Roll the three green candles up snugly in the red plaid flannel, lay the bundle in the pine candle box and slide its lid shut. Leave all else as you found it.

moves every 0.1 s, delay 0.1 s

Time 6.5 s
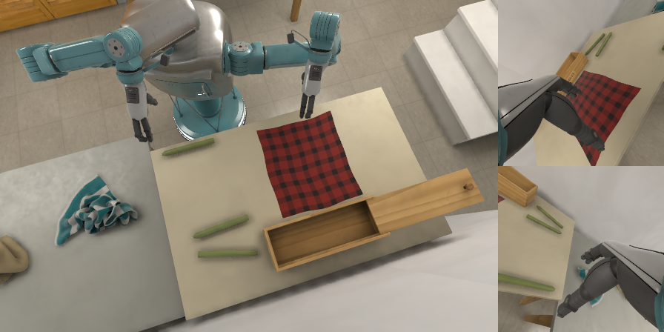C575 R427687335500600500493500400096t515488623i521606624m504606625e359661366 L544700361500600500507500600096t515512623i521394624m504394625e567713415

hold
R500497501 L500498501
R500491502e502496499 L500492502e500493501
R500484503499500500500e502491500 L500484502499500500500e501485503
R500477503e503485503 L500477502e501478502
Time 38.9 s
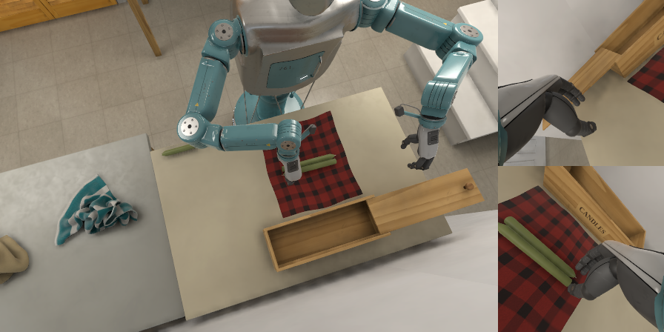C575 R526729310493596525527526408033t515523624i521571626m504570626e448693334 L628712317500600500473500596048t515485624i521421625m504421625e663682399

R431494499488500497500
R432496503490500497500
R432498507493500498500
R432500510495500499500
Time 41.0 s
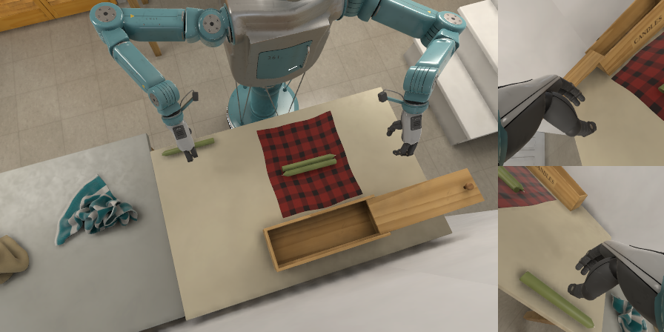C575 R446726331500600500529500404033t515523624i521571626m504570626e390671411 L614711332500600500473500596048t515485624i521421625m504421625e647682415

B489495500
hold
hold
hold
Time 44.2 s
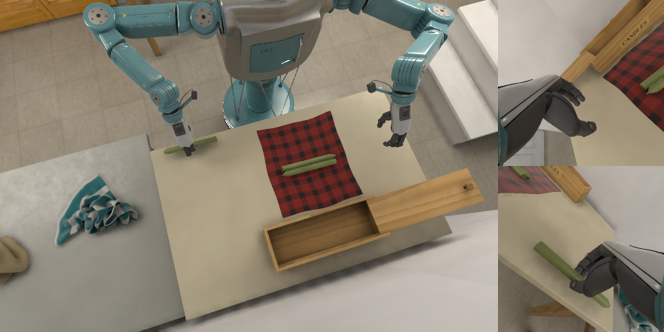C575 R450734333500600500529500404015t515531624i520560625m504561625e389675404 L611711335500600500473500596048t515485624i521421625m504421625e645682417

R563495490
R568497489
R570497489e543536429
R570498489e554529433
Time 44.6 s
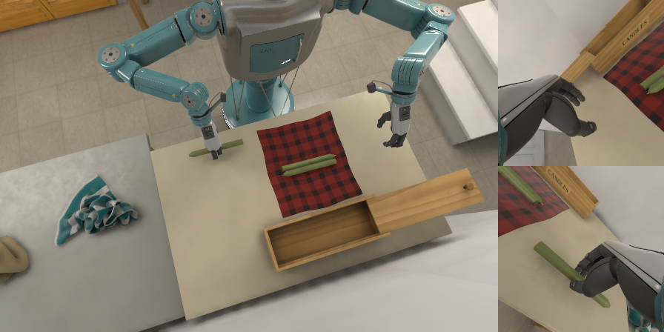C575 R477733329500600500528500404015t515531624i520560625m504561625e401691377 L611712335500600500473500596048t515485624i521421625m504421625e645682417

R570498489
R569499490
R569499490
R570498490
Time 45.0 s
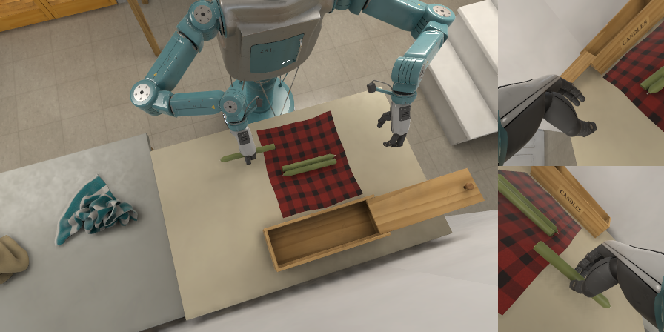C575 R506732324500600500528500404015t515531624i520560625m504561625e427699355 L611712335500600500473500596048t515485624i521421625m504421625e645682417

R570498490e569502473
R569498491e568498480
R568498490e567496487
R567500490e566496494
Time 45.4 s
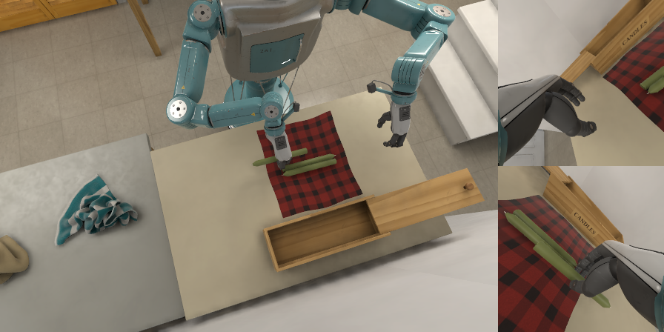C575 R538731319500600501528501404015t515531624i520560625m504561625e456699347 L611712335500600500473500596048t515485624i521421625m504421625e645682417

R559503491e557496499
R546508493499500499500
R529511495
R513510497
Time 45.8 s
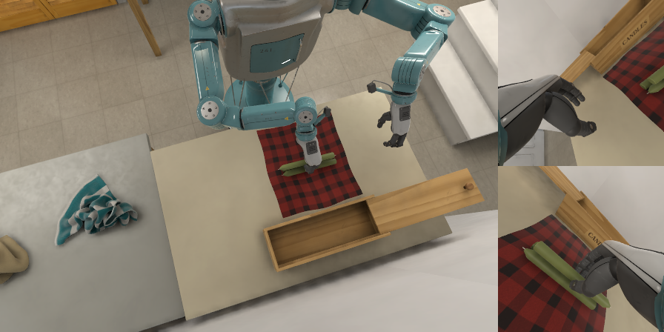C575 R554734317500600500528500404015t515531624i520560625m504561625e475699347 L611712335500600500473500596048t515485624i521421625m504421625e645682417

R503507499t500510498i500493498m500497499
R500504500t500501500i500499500m500499500
R500502500500500500500t500499500i500501500m500501500
Rt500499500i500502500m500502500
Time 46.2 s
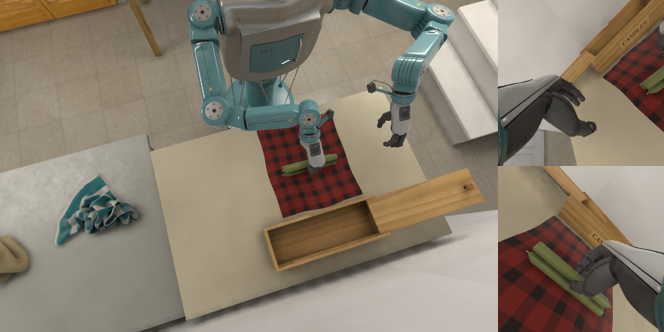C575 R555736317500600500528500404018t515528625i521562626m504562626e475700347 L611712335500600500473500596048t515485624i521421625m504421625e645682417

Rt500499500i500502500m500503500
Rt500499500i500502500
hold
Ri500501500m500501500
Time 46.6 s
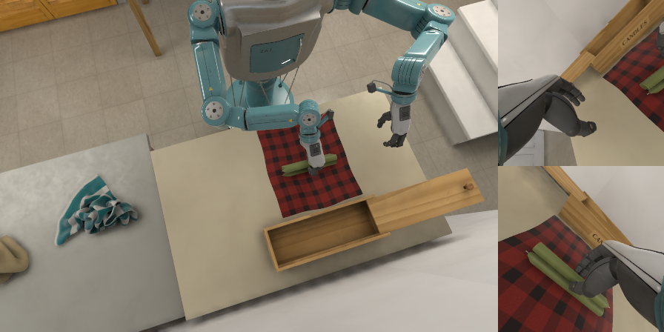C575 R555736317500600500528500404022t515528624i521564626m504565626e476700347 L611712335500600500473500596048t515485624i521421625m504421625e645682417

Rt500501500i500502500m500502500
hold
Rt501500500
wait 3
R500493500 L496503495
R499486498t499498500i500502500m500502500 L491506488
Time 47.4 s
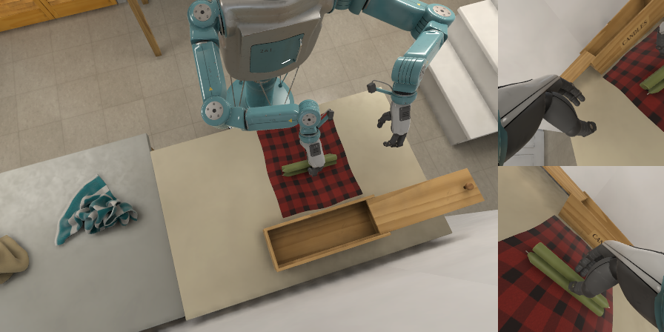C575 R555735317500600500528500404023t516528624i521566626m504566626e476699347 L611712335500600500473500596048t515485624i521421625m504421625e645682417

R495481490t499492500i500508500m500508500 L483511479
R490481480t500487500i500513500m500512500 L477515471
R483488465 L471519464
R478498454t500494500 L469520461
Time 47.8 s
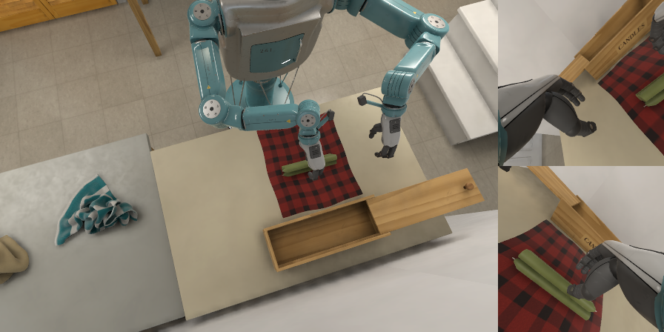C575 R551728309500600500528500404045t515517625i521577626m504577626e473695346 L602718324500600501473499596048t515485624i521421625m504421625e638685405

R475503448 L468521460
R476505450499501500500e491495498 L469521460e465505468
R481504461 L471520463
R487503474 L474517467498500500500
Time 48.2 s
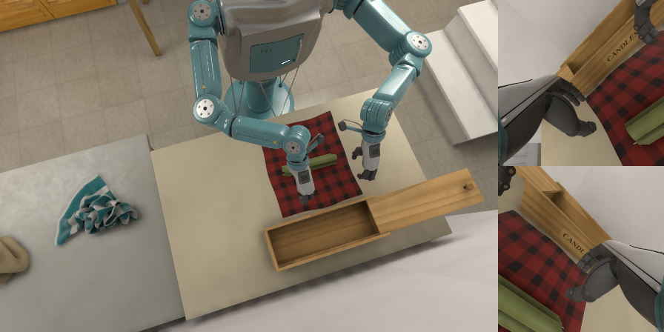C575 R541730288500600500527500404049t515515625i521579626m504578626e470694345 L588727306500600501473499596048t515485624i521421625m504421625e623687392

R494501487 L480513475
L487508483
L494504492
hold
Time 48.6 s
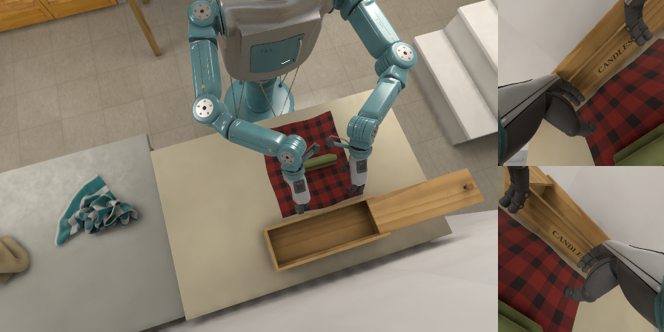C575 R540730286500600499527499404049t515515625i521579626m504578626e470693345 L583730300500600500473500596048t515485624i521421625m504421625e615689386

hold
hold
R499509500 L499508499
R499517500 L499517499
R500526500 L500526500
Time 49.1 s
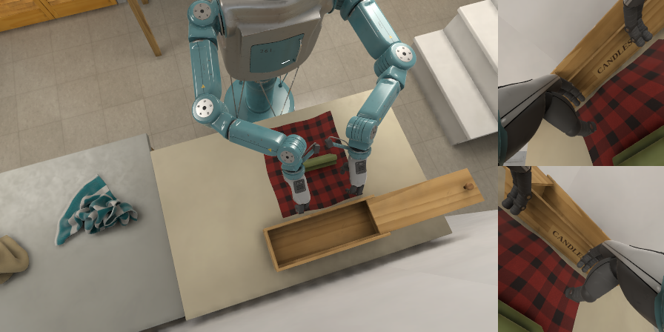C575 R540732286500600499527499404049t515515625i521579626m504578626e470695346 L583732300500600499473500596048t515485624i521421625m504421625e614691387

R500529501 L500529501
R500523501 L500523501
R500513500t500502500i500498500m500498500 L500513500t500498500i500502500m500502500
R500505501 L500505501t500496500m500501500
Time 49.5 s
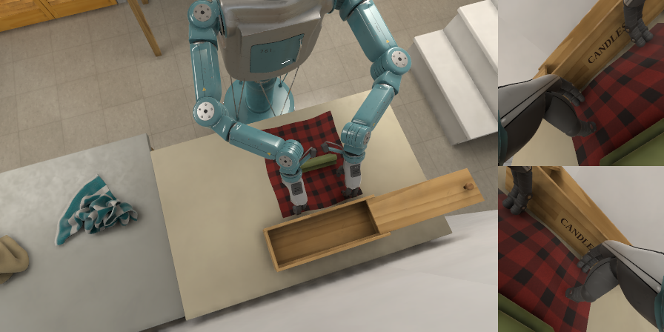C575 R540742286500600499527499404049t515515625i521579626m504578626e470700347 L583742300500600499473501596049t515485624i521421625m504422625e614695387

R499505502t500505500i500497500m500497500 L500505502t501492500i500504500m500502500
R499505502t501503500m500499500 L500505502t501488499i500506500m500503500
R499505502t501507499i500496499m500498499 L500505503i500506499m500504499
R499505502t501511499i500493499m500496499 L500505503t501490498i500506499m500504499
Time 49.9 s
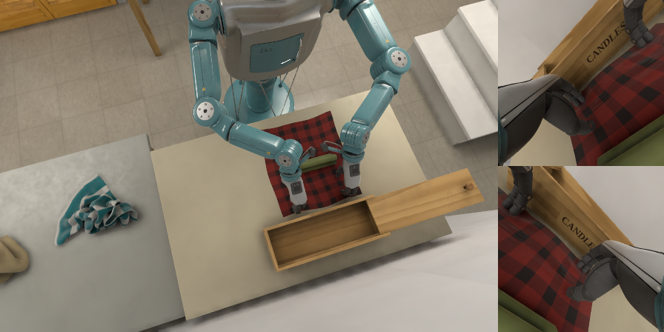C575 R540742287500600499527499404043t515518624i521576626m504576626e469700347 L583742301500600499473501596039t515479624i521426625m504424625e615695388

R499505503t501511498 L500505502t501492499i500505500m500504500
R499504502i500495500m500496500 L500505502i500504500m500504500
R499504502t501508499i500496500m500496500 L500504502t500494499i500503500
R499504503i500496500 L500504503t500495499i500504499m500504500e502498501
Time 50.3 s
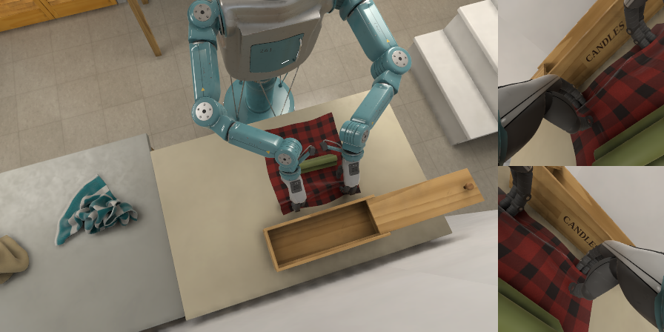C575 R540742288500600499527499404026t516529623i521569625m504571625e468701347 L582742302500600499473501596025t516471623i521432625m504430624e616696388

R499504503t500504500i500495499m500497500 L500504504t500495499i500504499
R499504503501500500500t500504499i500495499m500497499 L500504504m500503500
R499503503i500495499m500496499 L500504503t500497500i500503500m500502500
R498503503t500503500m500497500 L499503503m500502500
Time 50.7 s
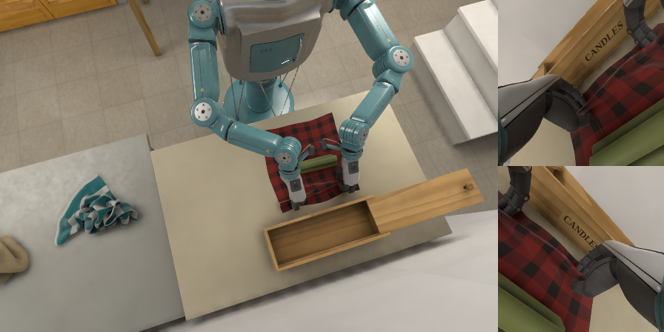C575 R539742290500600499527499404016t516534622i521564624m504567624e467701347 L582742303500600499473501596016t516466622i521436624m504433624e616695389

R499502503 L499503504t500498500i500502500
R499501504t500502500i500498500m500498500 L499502504t500498500i500503500m500502500
R499500504t500502500i500498500m500498500 L500501504t500498500m500502500
R499499503t500502500i500498500m500498500 L500500504t500498500m500502500
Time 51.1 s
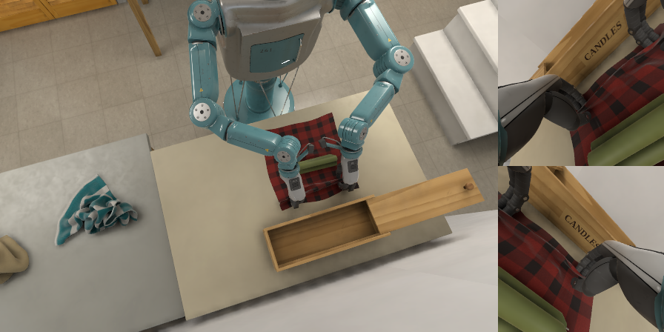C575 R539742291500600499527499404012t516536622i521562624m504564624e466701347 L582742304500600499473501596012t516464622i521438624m504435624e617695389

R499499503t500502500i500498500m500498500 L499500503t500498500i500502500m500502500
R499499503t500502500i500498500m500498500 L499500503t500498500i500502500m500502500
Rt500502500i500498500m500498500 L499500503t500498500i500502500
R500500501t500502500i500498500m500498500 Lt500498499i500502499m500502500
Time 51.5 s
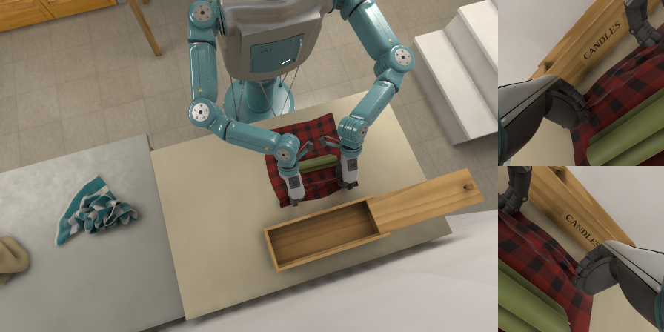C575 R538742292500600499527499404006t516539622i521559624m504562624e465701347 L581742306500600499473501596007t516461622i521441624m504438624e618695390

R500500501t500502500i500498500m500498500 Lt500498499m500502500
Rt500502500i500498500m500498500 Li500502500m500502500
Rt500502499i500498499m500498500
Rt500502499i500498499m500498500
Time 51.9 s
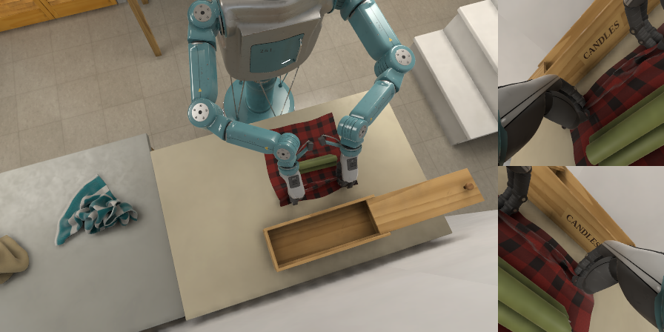C575 R539742292500600499527499404002t516541622i521557624m504560624e465701347 L582742306500600499473501596003t516460621i521442623m504440624e618695390

Ri500498500m500498500 Lt500499500i500501500m500501500
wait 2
Rt500502500m500499500 Lt500499500i500501500m500501500
R500499500i500498500 L500499500
R499490502 L499491502
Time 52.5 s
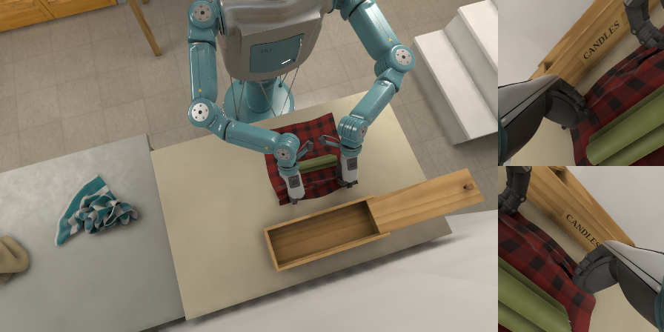C575 R538741292500600500527499404000t516542622i521556624m504557624e465701347 L581742306500600499473500596001t517458621i521444624m505441624e618695390

R499480505t500503499i500497499m500499500e497488497 L499482505t499498500i500501500m500501500
R497474511m500498500 L498477510
R495473517i500497499 L496476514i500502499
R493478524499500500500 L494480520499500499500t500498500m500501500
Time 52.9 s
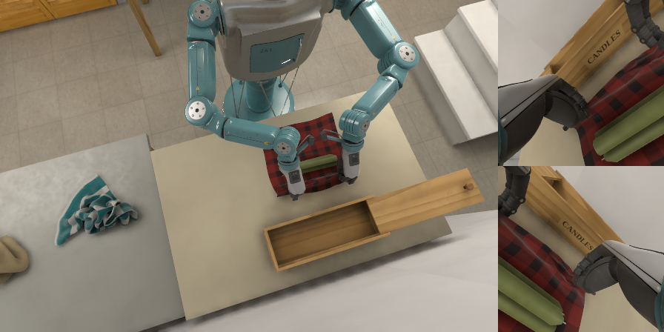C575 R537731298500600499527499404000t516542622i521556624m505555624e462697346 L580732310500600499473501596000t516458622i521444624m505442624e620692391

R492483527497500499500t500504499 L494484523498500499500
R495491520 L496491517498500499500m500501500
R498497508499500500500 Lm500501500
Ri500496499 Lt500498499i500503499
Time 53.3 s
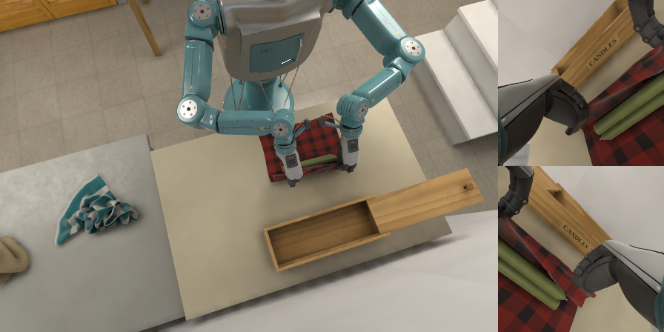C575 R535728304501600496527496404000t516542622i521556624m505555624e458697346 L579729316501600496473504596000t516458622i521444624m505443624e624691393

hold
Rm500499500 Lm500501500
Rt500504499
R500500503 L499500502499500500500
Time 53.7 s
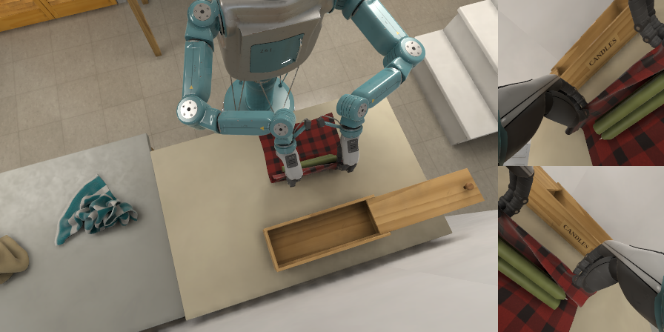C575 R535728304501600496527496404000t516542622i521555625m505555624e458697346 L579729316501600497473504596000t516458622i521444624m505444624e624691393

R497501513497500499500t500505499 L496500512497500500500e507498505
R493503523494500498500 L494501521495500499500
R493506525493500498500i499495498 L494503522494500498500
R494510520492500498500m500499499 L495507518494500498500
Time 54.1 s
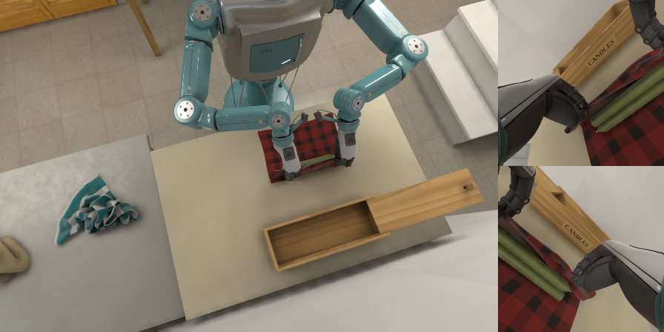C575 R533729311503599489527489404000t516543623i521556625m505554624e453700347 L577729322503599490473510596000t516458622i521444624m505444624e627691396

R497511513491500498500t500505498e489508504 L497508512492500497500
R498510508490500497500i500494498m500499500e491507503 L498508508491500497500
L498504504493500499500
hold
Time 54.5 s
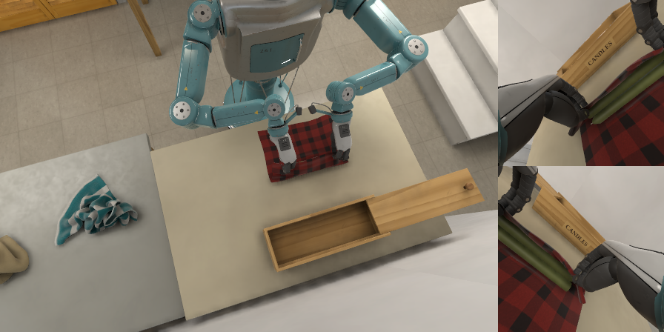C575 R532732314507597477526476407000t516543623i521556625m504554624e449703348 L576732325506598479474522594000t516458622i521444624m505444624e629694398

R500500499500500500500 L500500500500500500500
hold
hold
R500501502 L500500501
R499501503t500502499i500496499m500501500 L499500503t500500501i499501500m500499500
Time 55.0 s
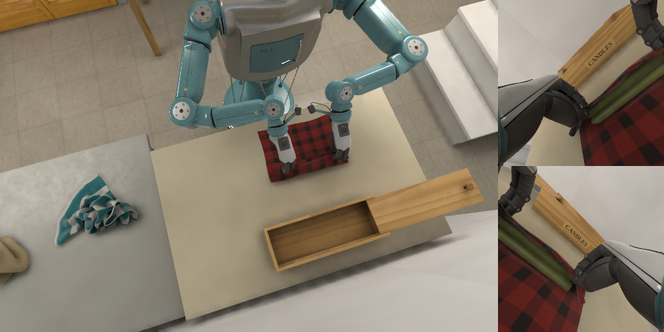C575 R532733314507597477526476407000t516543623i521556625m504554624e449703348 L576732326506598479474522594000t516458622i521444624m505444624e629694398

R499501505t500493501i500504500m500507501 L499500505t500508502i500495501m500494501
R498500506t500486502i500509501m500511501 L498501506t500514502i500491501m500490501
R498501509t500486502i500511501m500510501 L497502511498500500500i500491501
R497503510 L496504515497500499500
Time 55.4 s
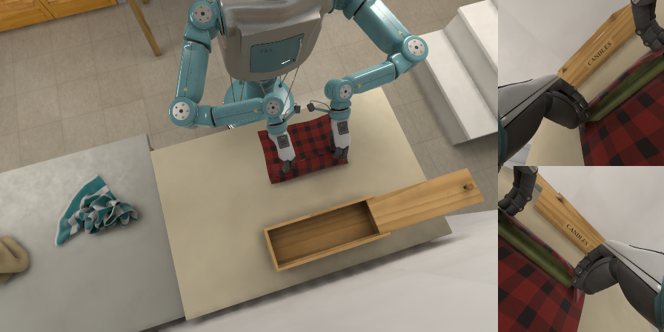C575 R532733317507597477526476407017t516532624i521563626m504563625e449703349 L575733328506597478473523594018t515469624i521436625m505436625e630695399

R497507511i500503500 L496508515
R497510510 L496511511
R497512509 L497512509501500500500
R498511508502500501500 L498511508502500501500e500502501
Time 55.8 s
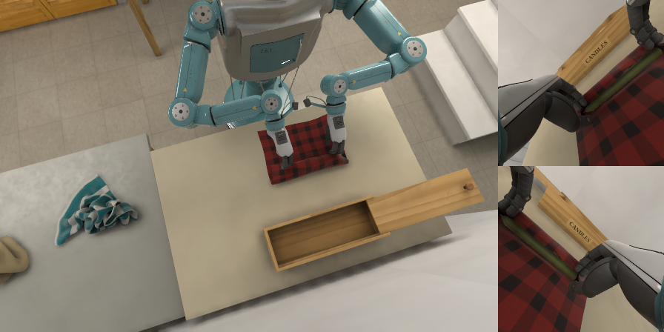C575 R530736321507597477526476407023t515528625i521566626m504566625e448706350 L574736333506597477474524593022t515472624i521434625m505434625e630698400

R498509507503500501500 L498509508504500501500
R498506508504500501500t500498500i500502500m500502500 L498506508504500501500t500504500i500496500m500496500
R497501510503500501500t500493500i500507500m500508500 L497501510503500501500t500510500i500491500m500491500
R496496515t500487500i500512500m500513500 L496497515t500513500i500488500m500488500
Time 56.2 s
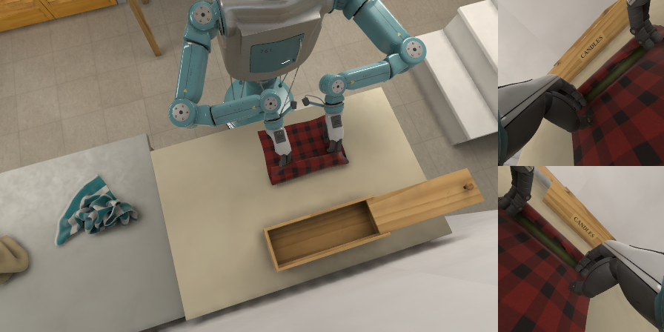C575 R529739325505598481527481406027t515526625i521568626m504568625e447707350 L573739337505598481473519594029t515475624i521431625m505430625e631698400

R494491524503500501500t500489500 L494491524503500501500
R491488532506500501500e500495499 L491487532506500501500
R490485537509500502500e503492497 L489484537509500502500
R489484537510500503500i500501500e505486495 L489484537510500502500
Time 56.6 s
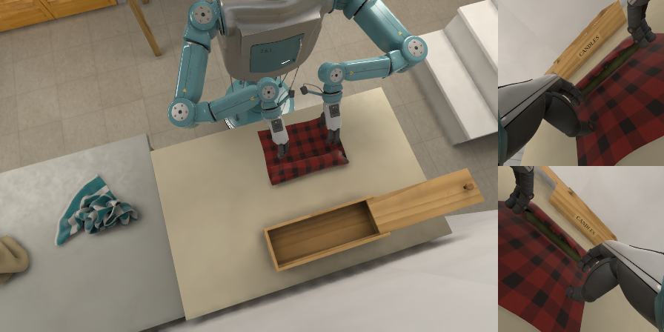C575 R526734337504599488527488404048t515515625i521578626m504579625e447705350 L569734350503599488473512596048t515485624i521422625m504422625e631697400

R492486531509500503500e505481494 L492487531509500502500
R494490522507500503500e503480494 L494490522507500502500e499487496
R496495512e502487496 L496495512e499489497
L498498504502500500500
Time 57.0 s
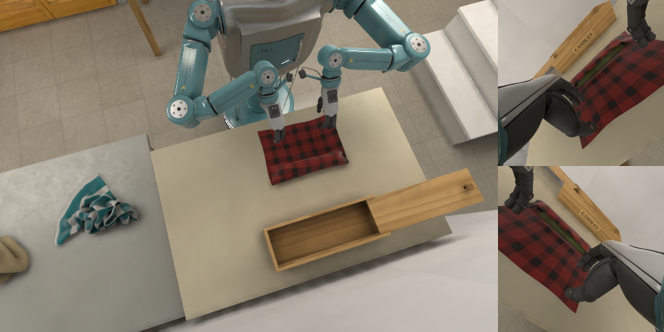C575 R523730348501600498527498404049t515515625i521579626m504579625e449699348 L566730360500600497473503596048t515485624i521422625m504422625e631693399

L500500500
hold
hold
hold
R501508500e498498500 L500508500
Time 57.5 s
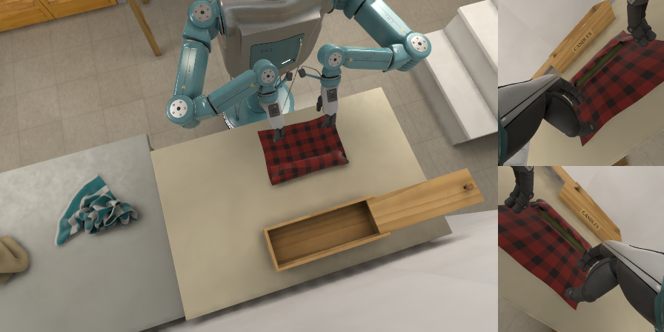C575 R523730347500600498527498404049t515515625i521579626m504579625e449699347 L566730360501600498473502596048t515485624i521422625m504422625e631692399

R500517501e496497500 L500517499
R500526501e495504502 L500526499
R500529501e495512504 L500529499
R500523501e497512504 L500522500
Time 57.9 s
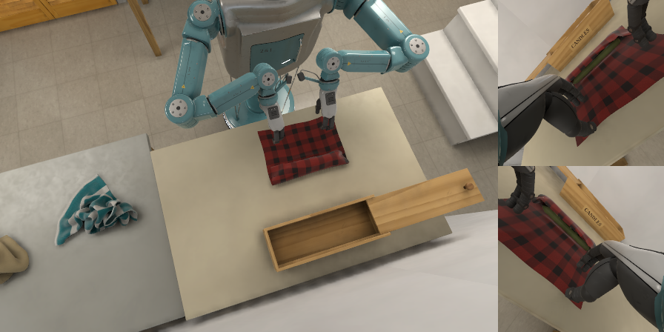C575 R523738348500600498527498404049t515515625i521579626m504579625e447700348 L566738359501600498473502596048t515485624i521422625m504422625e631697400

R499513501t500503500i500498500m500498500 L501513500t500498500i500502500m500502500
R500505499t500505500i500497500 L501506499t500496500m500501500
R500505497t500508499i500495499m500497499 L501505497t500492500i500504500m500502500
R501505496t501511499i500493499m500497499 L501505496t500489500i500505500m500502500
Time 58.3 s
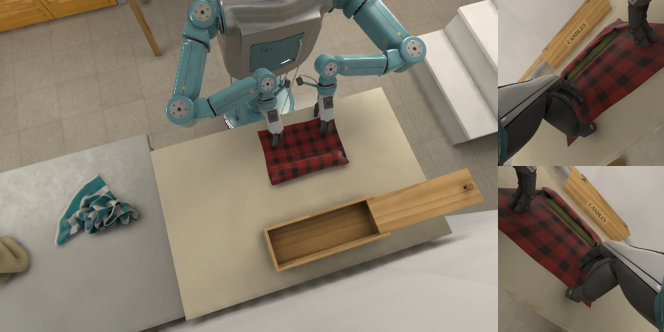C575 R523742348501600498527498404046t515515625i521576626m504577625e446702349 L566742359500600498473502596047t515485624i521423625m505423625e631699401

R500505495t501509499i500496499 L502505496t500491500i500503500m500501500
R501504494t501512499i500496500m500498500 L502505495t501487499i500504500m500502500
R501504494t501508499i500499500 L503505495t501490499i500501500
R501504495t501510499i500497500m500498500 L502505495t501487499i500503500m500503500
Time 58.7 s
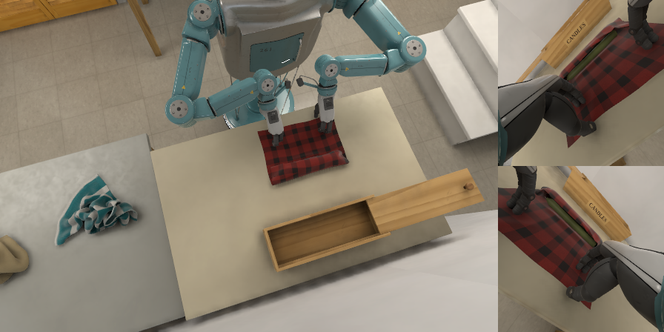C575 R523742347501600499527499404037t515520624i521570625m504574625e446702349 L566742358500600499473501596041t515483624i521428625m505425625e631699401

R500504495t500507499i500499500m500498500 L502505495t501491499i500501500
R500504495t500509499i500497500m500497500 L502505495t501487498i500504499m500503499
R501504495t500506499i500499500 L502505495t501488498
R501504495t500509499i500497500m500497500 L502505495m500502500
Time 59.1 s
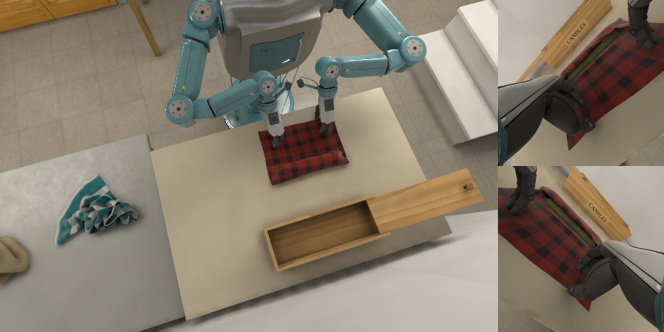C575 R523742346501600499527499404032t515523624i521568625m504572625e446701349 L567742357500600499473501596033t515478624i521431624m505428624e631698401

R501504495t501509499i500497500m500497500 L502504496t500492499i500502500m500502500
R500503495t501509499 L502504496i500502500
R500503495t501508499i500497499m500497500 L502503495t500494499i500502500m500502500
R500502495t500507499i500497499 L502502496t500494499i500502500m500502500
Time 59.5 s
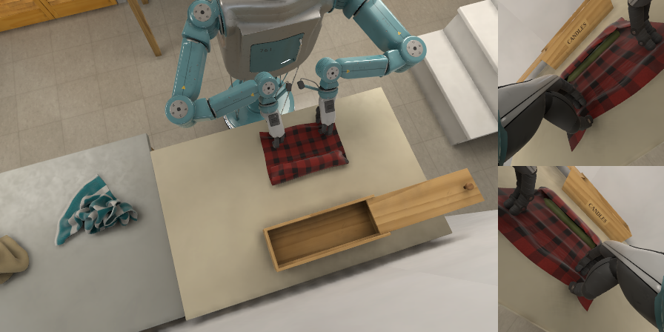C575 R524742345501600499527498404021t516530623i521565624m505568625e446701349 L567742356500600498473502596025t516472623i521434624m505430624e631698401

R501500495i500497500m500497500 L501501496i500502500m500502500
Rt500504499 L501500496t500496500i500502500m500502500
R501499497t500503500i500497500m500498500 L501499496t500497500i500502500m500502500
R501499497t500503500m500498500 L501499497t500497500
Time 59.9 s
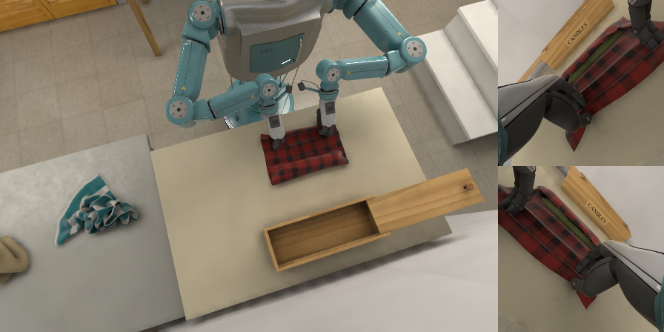C575 R524742343500600498527498404012t516536622i521561624m505565624e446701349 L568742354501600498473502596015t516466622i521437624m505433624e631698401

R501499497t500503500i500498500m500498500 L501500498t500497500i500502500m500503500
R500500498t500503500i500498500m500497500 Li500502500
R500500499i500497500 L500500499t500498500i500502500m500503500
Rt500503500m500497500 Lt499505502i500497501m499499501
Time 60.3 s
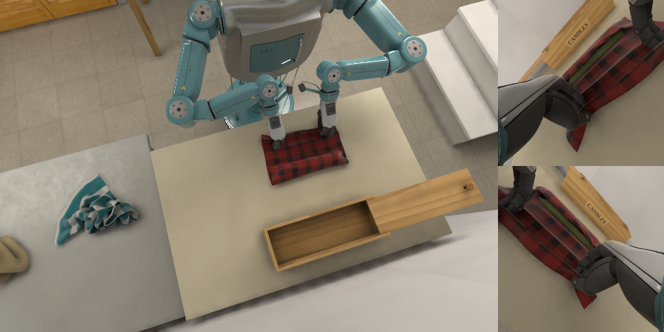C575 R524742342500600498527498404007t516539622i521559624m505562624e446701349 L568742354501600498473502596010t516463622i521439624m505436624e631698401

Rt500503499i500497499 Lt499502502i500500501m499502501
Rt500503499m500497499 Lm500503501
Ri500497499 Lt500498501i500503501
Rt500502500m500498500 Lt500497500i500503500m500505500
